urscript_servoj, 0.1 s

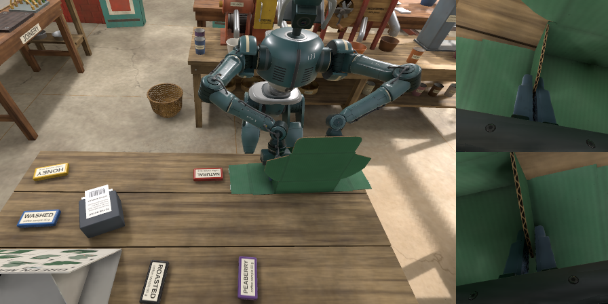R joints 92 30 -106 95 74 -67 66, 528 -106 19, 30 2 -95, 8 -100 0, 10. L joints 107 30 -126 111 -126 59 -81, 523 129 44, 59 3 -81, 4 -100 0, 2. Torso joints 312. Base. Camera 1143 -340 828, -68 5 -73, 2 100 5
servoj([1.6057, 0.5195, -1.8451, 1.6657, 1.2889, -1.1778, 1.1496]) # right
rq_move(232) # right
servoj([1.8742, 0.5277, -2.1921, 1.9459, -2.2047, 1.0328, -1.4077]) # left
rq_move(250) # left
set_torso([0.312])
set_base([0.000, 0.000, 0.0000])

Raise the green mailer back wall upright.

servoj([1.5840, 0.5188, -1.8615, 1.6552, 1.2560, -1.1506, 1.1568]) # right
rq_move(252) # right
servoj([1.8447, 0.5197, -2.2087, 1.9577, -2.2763, 1.0437, -1.3503]) # left
rq_move(255) # left
set_torso([0.310])
